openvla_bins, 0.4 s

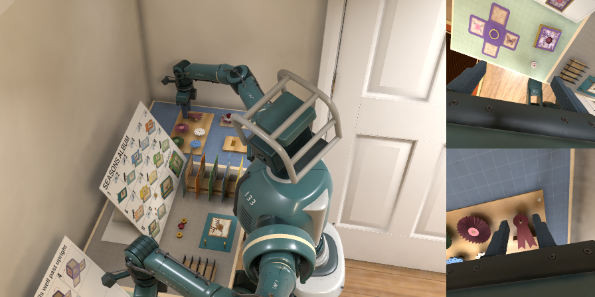R -148 -149 2237, 2 73 68, 19 -67 71, 40. L -170 376 1322, 2 73 69, 3 -69 73, 110. Base. Camera 1461, -2 -73 -69

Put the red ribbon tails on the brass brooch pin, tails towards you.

128 131 131 128 128 128 92 128 128 128 128 128 128 255 128 128 128
